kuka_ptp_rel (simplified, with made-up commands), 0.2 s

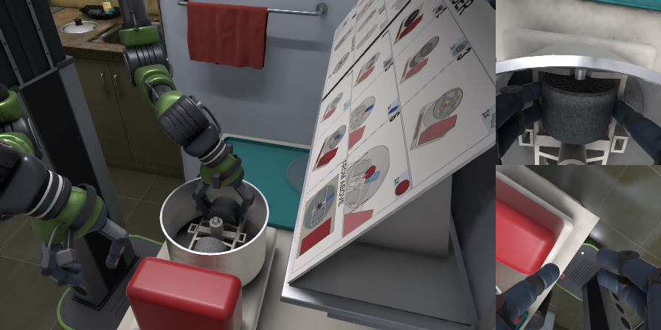R joints 38 -4 127 43 -110 118, 386 -367 1082, 0 0 -100, -71 -71 0, 35, tips 0 -27 145, 12 25 146, -12 25 146. L joints -44 11 90 -32 -76 -127, 477 -86 967, 0 0 -100, 99 14 0, 61, tips 0 38 145, 12 -40 146, -12 -40 146. Torso joints 784. Base. Camera 729 -591 1556, -28 72 -63, 93 36 0

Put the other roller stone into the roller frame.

L: PTP_REL {A1 0.14, A2 0.05, A3 -0.31, A4 0.02, A5 0.29, A6 0.02}
L: GRIP(57.1)
L: SET_thumb({thumb_x 0.0, thumb_y 24.5, thumb_z 6.5})
L: SET_index({index_x 0.0, index_y -21.9, index_z 4.1})
L: SET_middle({middle_x 0.0, middle_y -21.9, middle_z 4.1})
